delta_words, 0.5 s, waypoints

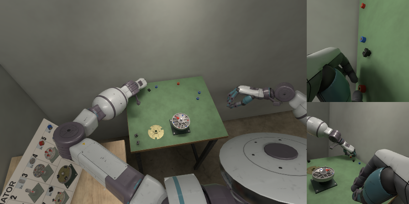R 433 844 584, -48 86 -15, -70 -28 66, 0, tips 21 51 153, 31 65 155, 6 64 154. L -122 1008 845, -38 81 45, -72 5 -69, 10, tips 24 -37 133, 26 -80 135, 9 -54 93. Base. Camera 1029, 0 81 58, 100 0 0

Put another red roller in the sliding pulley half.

R right 0t501503499i499497499m501499499 L down 10 tipaway 0 open 1t500500501i500500500m500500501 B500500500
